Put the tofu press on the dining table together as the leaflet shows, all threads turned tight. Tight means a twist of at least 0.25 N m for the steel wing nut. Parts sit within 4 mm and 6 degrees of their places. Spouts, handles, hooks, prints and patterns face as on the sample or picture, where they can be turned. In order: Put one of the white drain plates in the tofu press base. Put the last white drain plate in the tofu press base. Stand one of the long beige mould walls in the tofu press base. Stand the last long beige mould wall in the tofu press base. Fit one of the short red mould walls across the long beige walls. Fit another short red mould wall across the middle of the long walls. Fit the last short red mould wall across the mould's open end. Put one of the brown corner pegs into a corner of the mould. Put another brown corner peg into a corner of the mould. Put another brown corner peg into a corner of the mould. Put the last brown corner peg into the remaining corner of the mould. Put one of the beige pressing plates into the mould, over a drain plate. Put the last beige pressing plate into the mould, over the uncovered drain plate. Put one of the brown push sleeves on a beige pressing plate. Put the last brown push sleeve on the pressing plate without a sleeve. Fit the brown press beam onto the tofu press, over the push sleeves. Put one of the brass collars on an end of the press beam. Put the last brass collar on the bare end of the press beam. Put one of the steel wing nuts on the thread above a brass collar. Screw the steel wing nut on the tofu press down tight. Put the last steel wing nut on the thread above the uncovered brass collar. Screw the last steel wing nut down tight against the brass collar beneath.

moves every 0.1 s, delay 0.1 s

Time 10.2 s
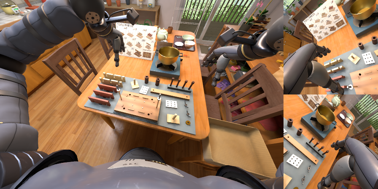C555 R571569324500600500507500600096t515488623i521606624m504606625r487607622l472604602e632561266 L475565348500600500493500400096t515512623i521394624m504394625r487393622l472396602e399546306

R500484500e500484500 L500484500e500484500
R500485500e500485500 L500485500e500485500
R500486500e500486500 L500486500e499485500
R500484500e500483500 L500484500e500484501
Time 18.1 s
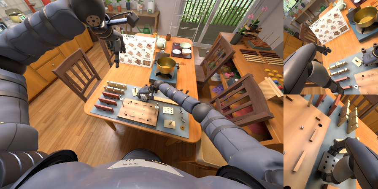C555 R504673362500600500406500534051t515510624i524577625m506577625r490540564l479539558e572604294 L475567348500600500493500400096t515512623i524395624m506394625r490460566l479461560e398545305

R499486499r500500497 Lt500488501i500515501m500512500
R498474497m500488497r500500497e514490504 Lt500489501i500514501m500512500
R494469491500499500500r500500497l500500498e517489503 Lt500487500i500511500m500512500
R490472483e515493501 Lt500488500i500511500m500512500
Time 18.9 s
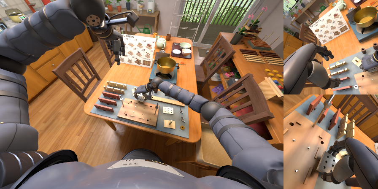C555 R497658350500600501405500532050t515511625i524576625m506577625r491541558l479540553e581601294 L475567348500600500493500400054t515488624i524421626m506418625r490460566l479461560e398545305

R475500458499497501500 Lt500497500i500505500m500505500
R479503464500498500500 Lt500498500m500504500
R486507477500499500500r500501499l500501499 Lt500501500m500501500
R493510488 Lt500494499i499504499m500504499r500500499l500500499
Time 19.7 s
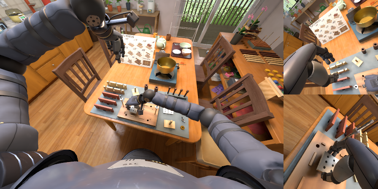C555 R485661329500600500404500529050t515511625i524576625m506577625r490542556l478542551e580607290 L475567348500600500493500400031t515476624i524431625m506430625r490460566l479461559e398545305

R500500500
R500502500501499499500
R499504500502499499500
R499505499502499499500 Ll500500499
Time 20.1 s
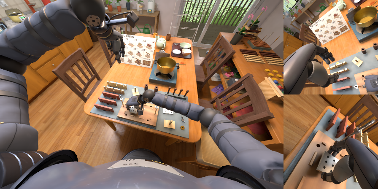C555 R485662329501600501404500528050t515511625i524576625m506577625r490542556l478542551e580607290 L475567348500600500493500400033t515477624i523429625m506429625r490460567l478461560e398545305

R500505499502499499500
R500505500
R500505500
R500505500
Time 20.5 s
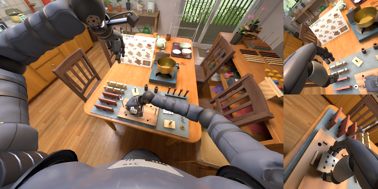C555 R484664329501600503404500527050t515510624i524575625m506576625r490542556l478542551e579608289 L475567348500600500493500400033t515477624i523429625m506429625r490460567l478461559e398545305

R500507500
hold
hold
R500501500t501518498i499492499m500492498r500501500
R500499500t500506500i500497500m500497500
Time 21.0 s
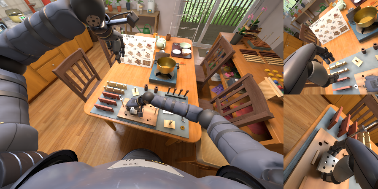C555 R484665329501600503404500527050t515510624i524575625m506576625r490542556l478542551e579608289 L475567348500600500493500400033t515477624i523429625m506429625r490460567l478461559e398545305

Rt500499500i500501500m500501500r500499500
R500498500t500498500i500502500m500502500r500499500
R500497499t500497500i500503500m500503500
R501495500t500496500i500504500m500504500
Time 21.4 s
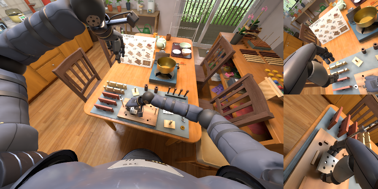C555 R484665329501600503404500527055t515507624i524577625m506578625r490542556l478542551e579608289 L475567348500600500493500400033t515477624i523429625m506429625r490460567l478461559e399545305

R502489502t500490500i500514500m500514500r500500503l500498504
R505484504t500484499i500522500m500521500r500499503l500499503
R516483511500499500500i500520500m500520500r500499507l501498506
R528486519t500493499
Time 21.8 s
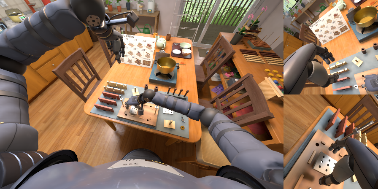C555 R486660330501600503404500527085t515495624i524596626m507595626r490541559l478540554e580606290 L475567348500600500493500400033t515477624i523429625m506429625r490460567l478461559e399545305

R538489524499498500500t500499500l500500503
R544493523499497500500r500500502l500500502
R548495520499497501500r500500502l500500502
R550498515499497501500r500500502
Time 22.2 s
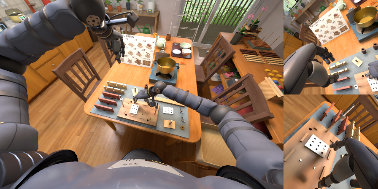C555 R503655340501600503403501524096t515491624i524602625m507603626r490540564l478540558e590601290 L475567348500600500493500400033t515477624i523429625m506429625r490460567l478461559e398545305

R551500509499496500500e528489490
R551501503499496500500r500500501
R551503497499497500500
R551506491499497500500
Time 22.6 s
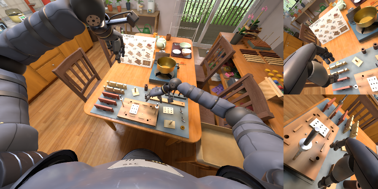C555 R526655344500600501402500519096t515491624i524602625m507603626r490540566l478539559e602596286 L475567348500600500493500400033t515477624i523429625m506429625r490460567l478461559e398545305

R549509486500497500500
R546513483500497500500
R537518483499498500500
R528522485499498499500
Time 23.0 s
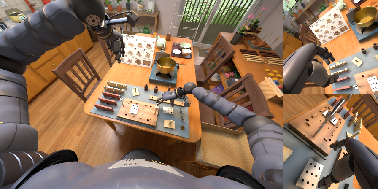C555 R547660338500600501401499514096t515491624i524602626m507603626r490540566l478539559e614595275 L475567348500600500493500400033t515477624i523429625m506429625r490460567l478461559e398545305

R516522491
R506520496
R502512499
hold
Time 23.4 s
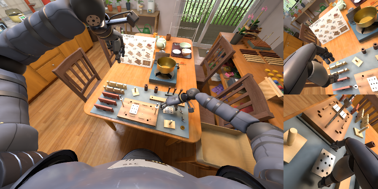C555 R553669334500600500401500513096t515491624i524602626m507603626r490540566l479539559e616597270 L475567348500600500493500400033t515477624i523429625m506429625r490460567l478461559e398545305

R500500500
hold
R499501500t500506501i500497500m500497500
R499507500m500496500e498500502
R499512499t500506500i500496499
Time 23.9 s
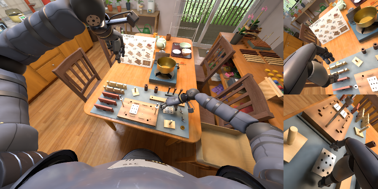C555 R553670334500600500401500513091t515494625i524600626m507601626r490540566l479539559e616598270 L475567348500600500493500400033t515477624i523429625m506429625r490460567l478461559e398545305

R500509499t500503500i500496500m500496500
Rt500503500i500496500m500496500
Rt500504500i500494500m500496500
Rm500495500
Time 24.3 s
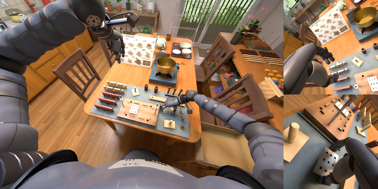C555 R553673334500600500401500513082t515499625i524595626m507598625r490540566l479539559e615599270 L475567348500600500493500400033t515477624i523429625m506429625r490460567l478461559e399545305

Rt500503500i500496500m500495500
Rt500499500i499500500
Rm500495500
R500500500499500500500m500495500
Rm500495500
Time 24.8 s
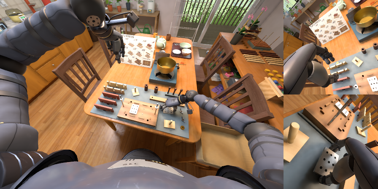C555 R553673334500600501401500513078t515500625i523592625m507595625r490540566l479539559e615599270 L475567348500600500493500400033t515477624i523429625m506429625r490460567l478461559e399545305

Rt500499500i501500500m500495500
Rm500495500
Rm500495500
Rt500503500i500498500m500498500
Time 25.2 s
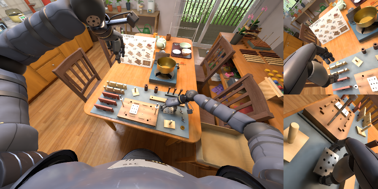C555 R553673334500600500401500513077t515499625i524592625m507591625r490540566l479539559e615599270 L475567348500600500493500400033t515477624i523429625m506429625r490460567l478461559e398545305

Rt500513501i499493501m500495500r500500498l500500498
Rt501521500i499490500m499491499r500500497
Rt501523500i499490500m499489499l501500497
Ri499489500m499488499r500500497
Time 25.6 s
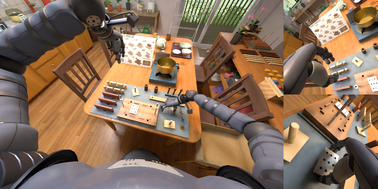C555 R553673334500600500401500513073t515502625i523590625m506590625r490540564l478539558e615599270 L475567348500600500493500400033t515477624i523429625m506429625r490460567l478461559e398545305

Rt500522499i500488500m500487498r500500497l501501498
Rl501501498
Rr500500497l500500498
Ri499489500m500488499l500500498
R500498500500501500500
